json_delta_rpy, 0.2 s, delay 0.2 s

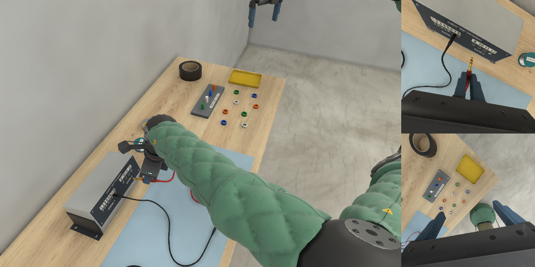R 794 127 339, 0 0 -100, 0 -100 0, 110. L 505 774 109, 18 23 -96, 78 -62 0, 10. Camera -4 910 795, 60 -38 -70, -52 -85 1

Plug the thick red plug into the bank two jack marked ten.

{"right": {"position": {"x": 0.0, "y": -0.1, "z": 0.0}}, "left": {"position": {"x": 6.3, "y": 7.0, "z": -3.3}, "rotation": {"roll": -0.3, "pitch": 0.6, "yaw": -5.0}, "grip": 0.00}}
